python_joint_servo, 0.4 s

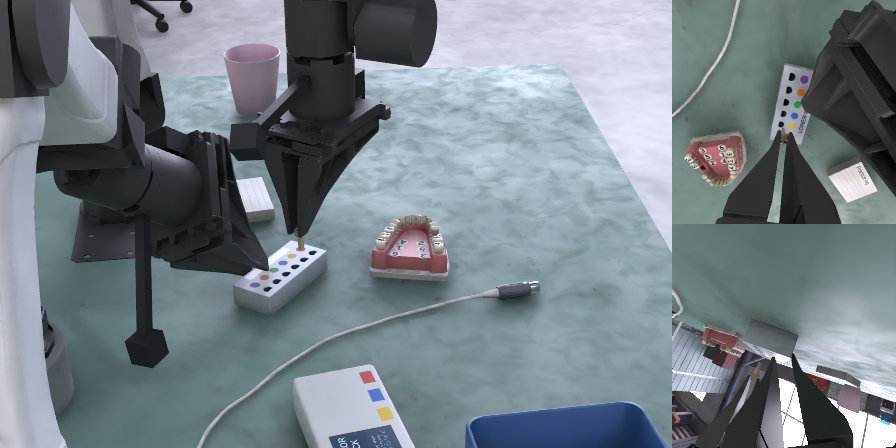R joints 86 21 117 -2 126 -4, 192 127 886, 62 52 -59, -78 40 -47, 16. L joints 32 -5 124 62 90 84, 235 140 918, -1 1 -100, -79 62 1, 8. Camera 195 -675 1359, 8 87 -48, 99 -11 -3
right.servo_j([1.502, 0.365, 2.048, -0.032, 2.193, -0.078])
right.gripper.move(0.016)
left.servo_j([0.557, -0.087, 2.161, 1.078, 1.571, 1.461])
left.gripper.move(0.008)

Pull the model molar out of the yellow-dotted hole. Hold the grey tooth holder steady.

right.servo_j([1.502, 0.363, 2.049, -0.020, 2.186, -0.078])
right.gripper.move(0.026)
left.servo_j([0.540, -0.037, 1.919, 1.273, 1.567, 1.185])
left.gripper.move(0.000)
